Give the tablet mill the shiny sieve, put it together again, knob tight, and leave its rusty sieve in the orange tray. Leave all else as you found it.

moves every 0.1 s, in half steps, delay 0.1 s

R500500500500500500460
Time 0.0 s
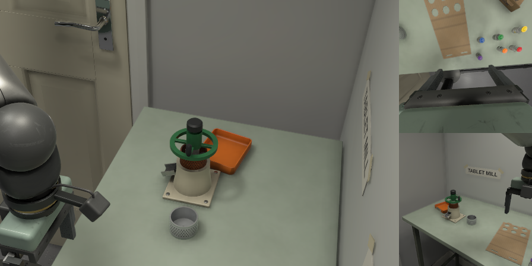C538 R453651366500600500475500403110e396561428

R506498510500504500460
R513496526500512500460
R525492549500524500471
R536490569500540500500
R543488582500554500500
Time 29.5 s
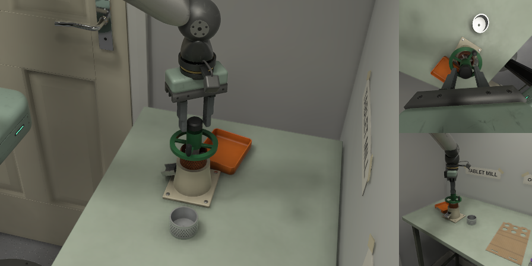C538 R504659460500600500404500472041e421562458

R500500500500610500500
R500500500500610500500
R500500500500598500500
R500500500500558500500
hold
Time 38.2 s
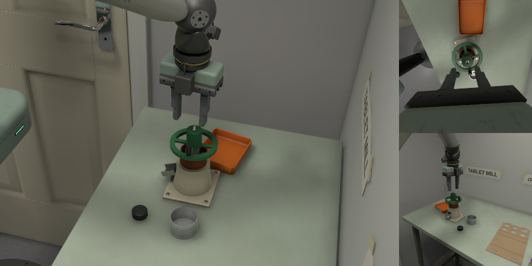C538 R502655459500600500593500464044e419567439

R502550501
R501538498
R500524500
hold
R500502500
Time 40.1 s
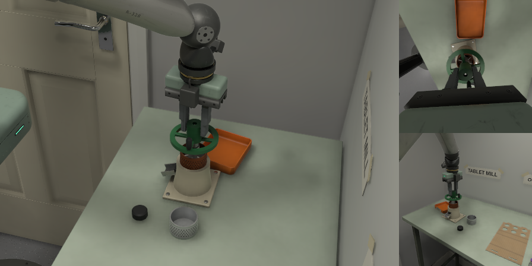C538 R503661460500600500593500464031e422570438

R495432509
R490446517
R481466542
R470482568
R460494586
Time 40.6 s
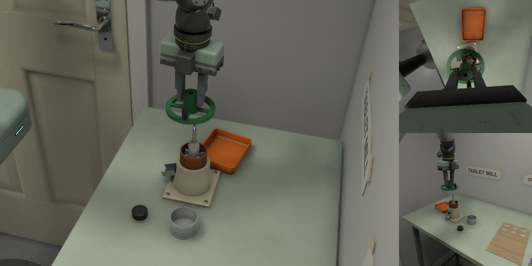C538 R500647467500600500593500464031e417564442

R456504588
R456520588
R463540580
R470564564
R479584545e533520503
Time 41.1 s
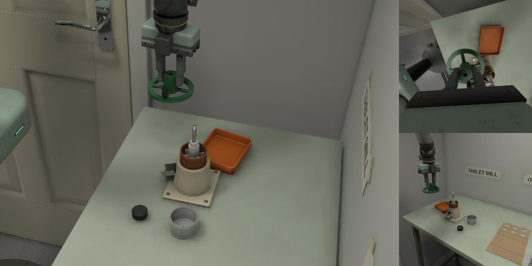C538 R489653490500600500593500464031e414560452

R486596529
R492600514
R496598507
R499596502
R500582500
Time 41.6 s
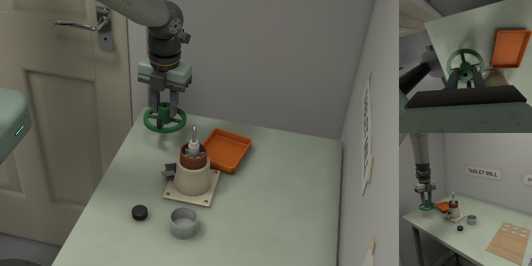C538 R487680496500600500593500464031e426567453

R500566500
R500548500
R501532498
R498518499
R500510500
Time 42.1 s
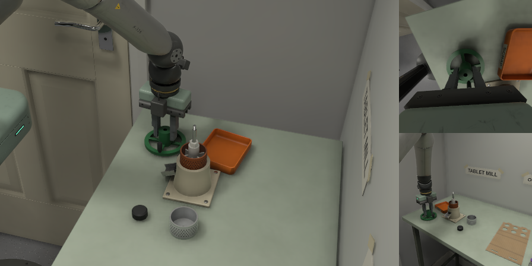C538 R487694496500600500593500464031e435574454

R500504500
hold
hold
R500502500500500500511
hold
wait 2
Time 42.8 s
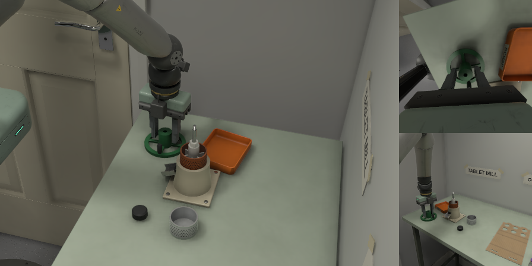C538 R487695496500600500593500464042e435575454

R500490500
R500472500
R500448500
R500424500e463468488
R501410498
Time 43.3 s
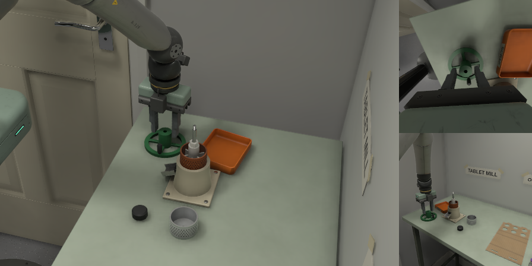C538 R487689496500600500593500464042e432572454

R502402497
R505402491
R509404480
R517416462
R527432444
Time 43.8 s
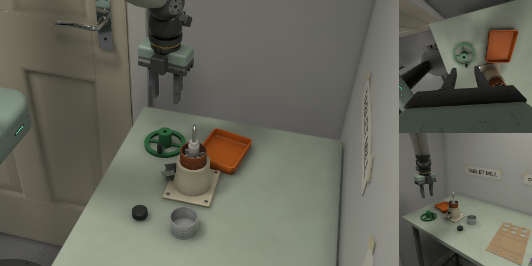C538 R488663493500600500593500464042e419562452

R535454428
R541476417
R544494412e511522460
R541502413e515526458
R534512425
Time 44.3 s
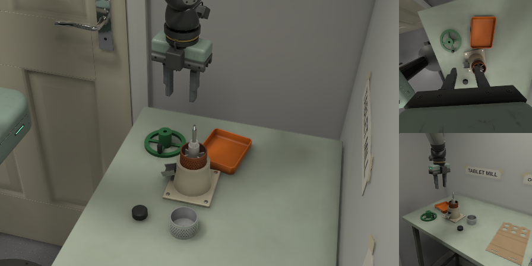C538 R497652474500600500593500464042e417563445

R526524446
R517540466
R508558486
R502568497
R500566500
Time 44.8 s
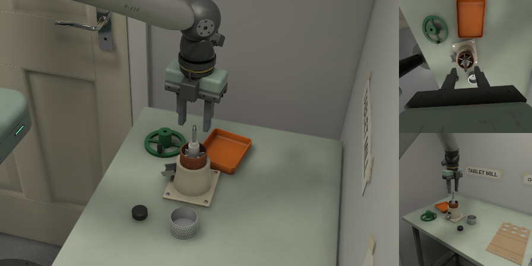C538 R503661460500600500593500464042e422570438

R498554499
R499538502
R499524502
hold
hold
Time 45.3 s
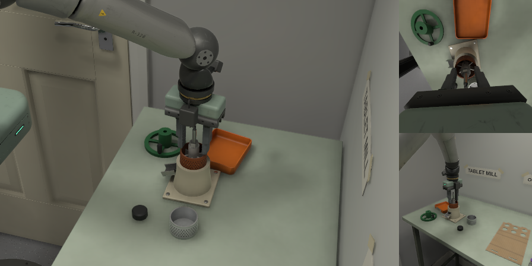C538 R503674460500600500593500464042e426574437

hold
hold
R500500500500500500460
R500500500500500500460
R500500500500500500462
R500500500
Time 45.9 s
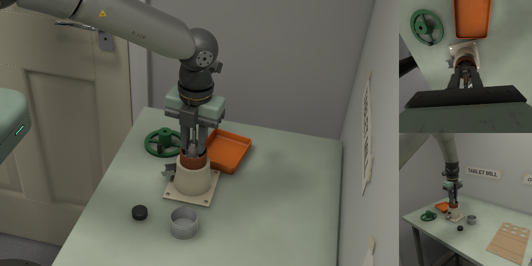C538 R503674460500600500593500464022e426574437

hold
hold
R500482500
R500458500
R500432500
R500414500
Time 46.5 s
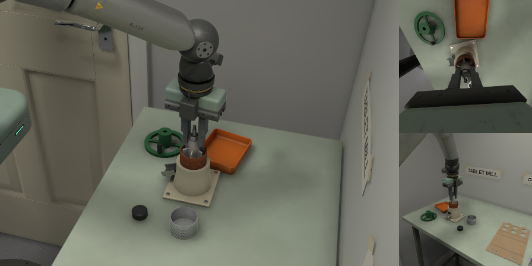C538 R503668460500600500593500464022e425572438

R500406500e473476507
R497414501
R490432501
R478448506
R447468511
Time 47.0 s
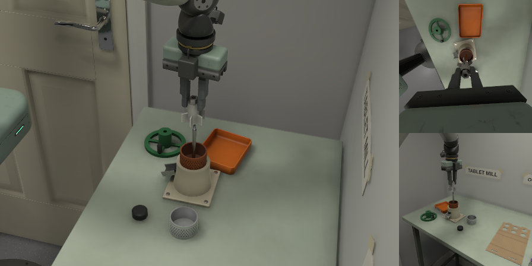C538 R502646461500600500593500464022e417565440

R422488515
R406510520
R407532521
R424560516
R443582511
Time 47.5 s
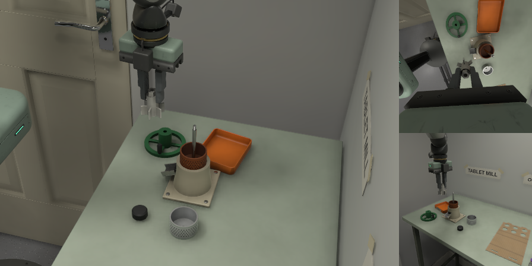C538 R480648466500600500593499464022e400554448

R464598507e518512480
R479602504
R492604502
R499600502
R500586500
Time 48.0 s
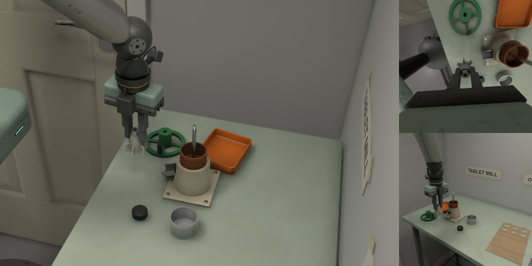C538 R473675467500600500593500464022e406558444

R500570500
R500550500
R500534500
R500520500
R500512500
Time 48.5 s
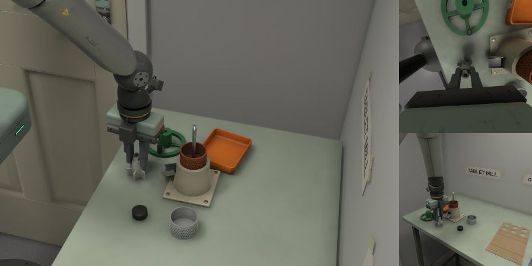C538 R473691467500600500593500464022e417565441

hold
hold
R500502500500500500540
R500502500500500500540
R500502500500500500540
R500500500500500500515
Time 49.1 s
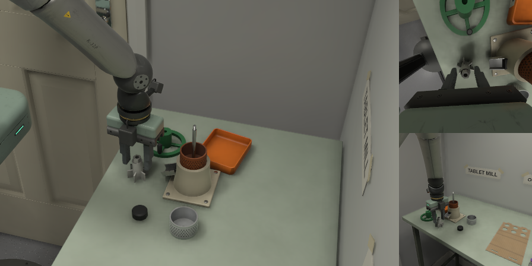C538 R473692467500600500593500464057e418566441

hold
hold
R500496500
R500480500
R500458500
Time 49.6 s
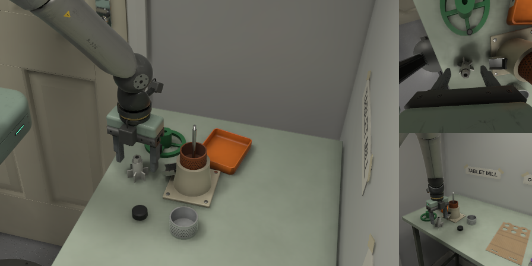C538 R473691467500600500593500464072e418566441

R500432500
R501412498
R505402499e443468511
R515402497
R532408493
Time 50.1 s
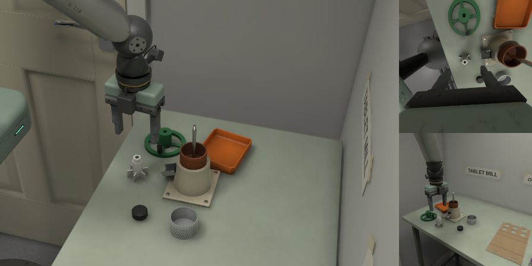C538 R474669467500600500593500464072e406558444

R550416489
R572440486
R589464482
R592490481
R583506481
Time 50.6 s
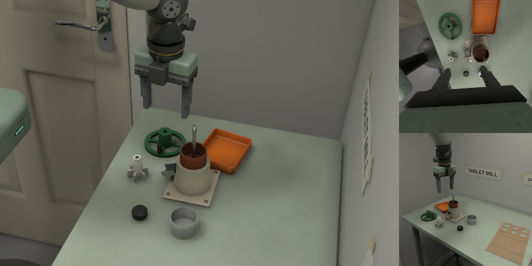C538 R492652463500600500593500464072e408559443

R561526486
R539542492
R518562497e532532484
R505576499
R500576500
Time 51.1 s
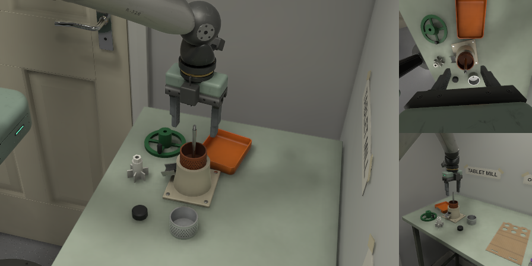C538 R504663460500600500593500464072e422570438

R499566502
R500550500
R499534497
R500516500
hold
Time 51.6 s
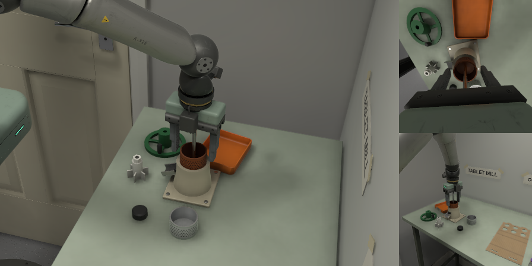C538 R503678460500600500593500464072e428575437

R500500500
hold
R500500500500500500460
R500500500500500500460
R500500500500500500460
R500500500500500500490
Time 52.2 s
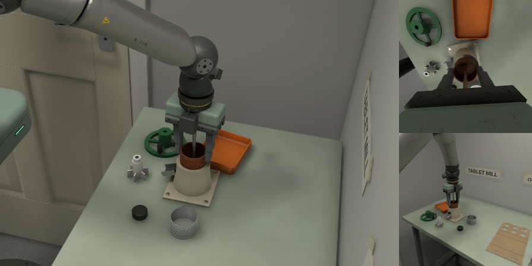C538 R504678460500600500593500464055e428576437

R500500500500500500490
R500500500500500500490
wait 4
R500480500
R500456500
R500428500
R500410500
R499404502
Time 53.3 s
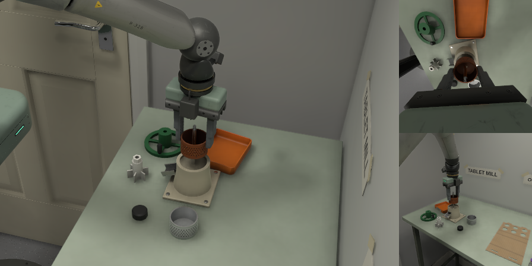C538 R504666460500600500593500464055e425572438

R501410503e475478507
R507428508
R514448520
R530470547
R546488573
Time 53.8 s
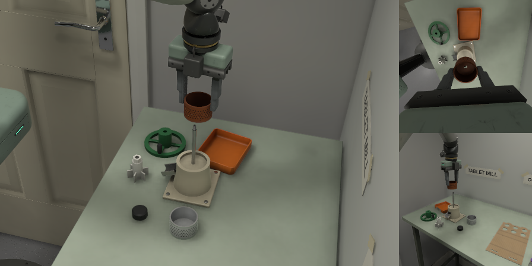C538 R506646464500600500593500464055e420567441

R554514582
R551538580
R541566565
R532588548
R522600531
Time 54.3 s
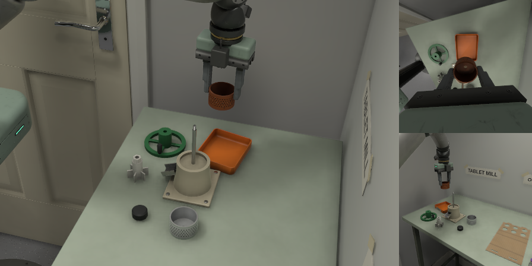C538 R519656484500600500593500464055e435576450

R512604519e536546498
R503596506
R501580503
R499558502
R500542500
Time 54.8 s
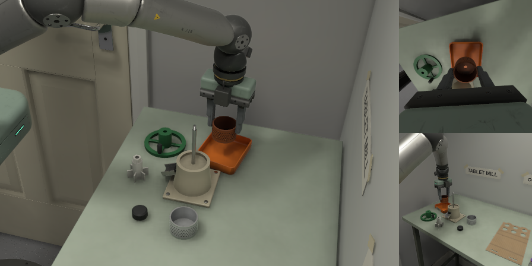C538 R521681487500600500593500464055e445588451

R501522498
hold
hold
hold
R498516499
R498530499
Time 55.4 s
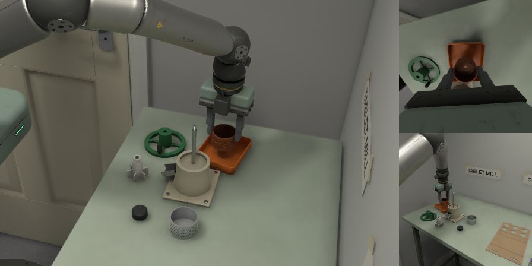C538 R521686487500600500593500464055e447590451

R500532500
R500526500
R500520500
R500512500
hold
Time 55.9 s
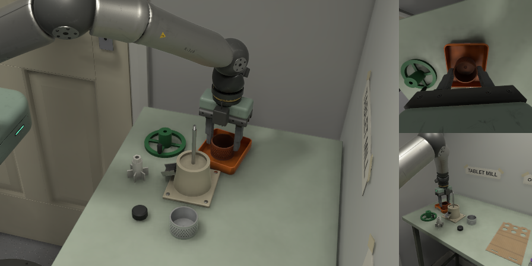C538 R521693487500600500593500464055e449593451

hold
R500502500500500500517
hold
hold
hold
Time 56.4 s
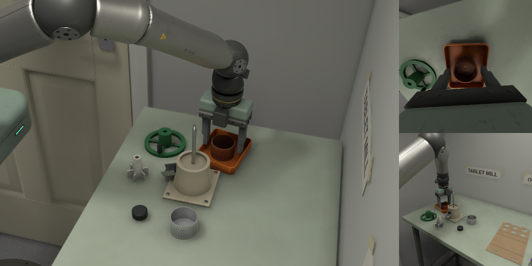C538 R521694487500600500593500464072e449593451

R500488500
R500468500
R500440500
R499416495
R495402485e468460488
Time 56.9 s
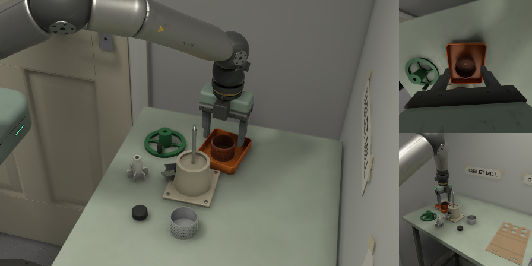C538 R521687487500600500593500464072e447590452

R490398473
R485404457
R478414441
R472432424
R468450410
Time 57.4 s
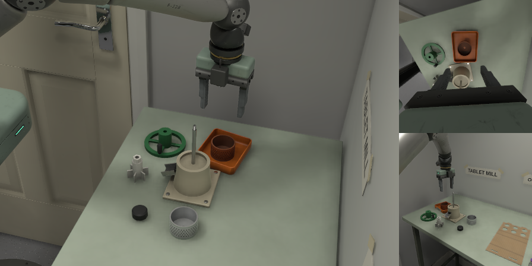C538 R517660478500600500593500464072e436578447

R465472404
R464488401
R464506398e458490453
R464520398
R466540407
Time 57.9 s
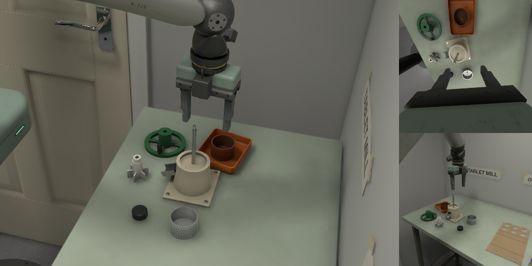C538 R508654452500600500593500464072e422571436

R471560419
R476580433
R482592451
R489592471
R495584485e519536474
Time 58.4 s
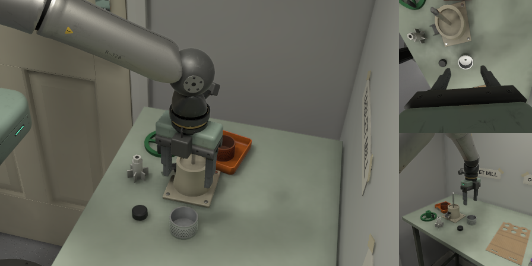C538 R500671431500600500593500464072e418575426

R497568494e518530480
R499548497
R500528500
R500512500
hold
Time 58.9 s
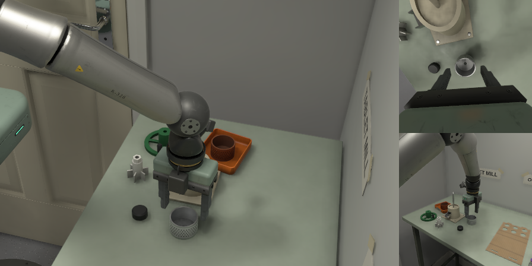C538 R500688429500600500593500464072e423582422

hold
R500514500
R498526499
R498528499
R498522499
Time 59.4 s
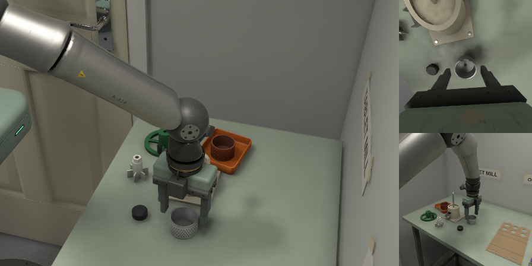C538 R499691429500600500593500464072e424583421

R500514500
hold
hold
hold
R500500500500500500460
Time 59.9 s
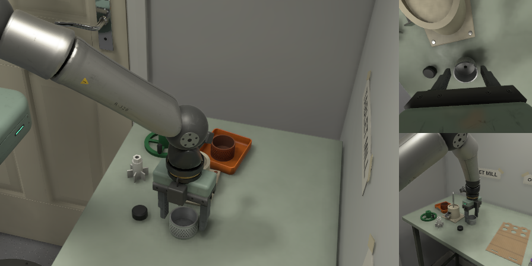C538 R499694429500600500593500464072e425584421

R500500500500500500460
R500500500500500500460
R500500500500500500490
R500500500500500500490
R500500500500500500490
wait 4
R500480500
R500456500
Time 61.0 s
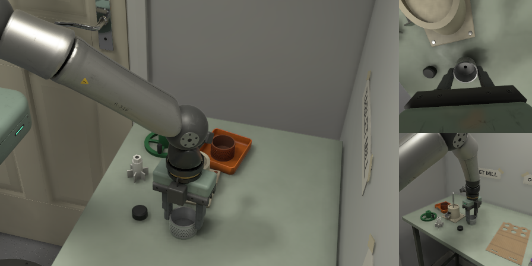C538 R499694429500600500593500464055e425584421

R500428500
R500408500
R500396500
R501392503e466464515
R502392513
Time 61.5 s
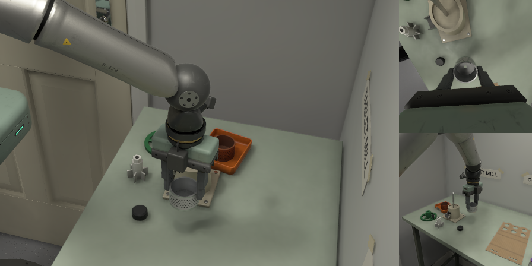C538 R499671429500600500593500464055e418575425

R502396524
R507410548
R509430569
R512458588
R511482597
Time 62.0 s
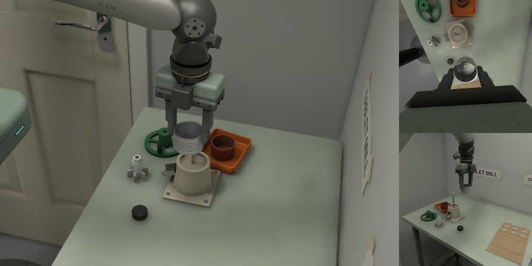C538 R501647441500600500593500464055e413567433

R512504588
R509514572
R507522543
R503524518
R500516504
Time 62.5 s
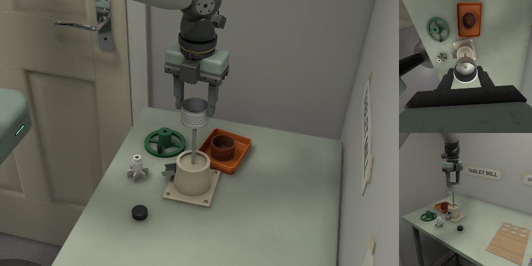C538 R503649460500600499593500464055e418566441

R499506502
hold
hold
hold
R500504500e503504490
R500508500e503506490
